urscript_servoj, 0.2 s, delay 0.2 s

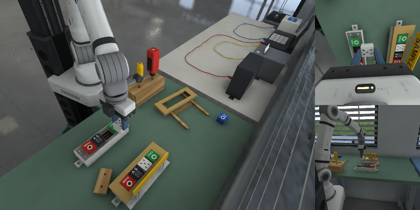R joints 37 15 108 1 57 66, 438 -279 124, 0 1 -100, 97 -22 0, 37. Torso joints 372. Camera 690 -591 631, -25 64 -72, 90 43 7
servoj([0.6397, 0.2595, 1.8916, 0.0102, 0.9914, 1.1523])
rq_move(170)
set_torso([0.372])

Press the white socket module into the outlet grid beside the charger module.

servoj([0.7423, 0.2374, 2.0275, 0.0076, 0.8870, 1.0592])
rq_move(255)
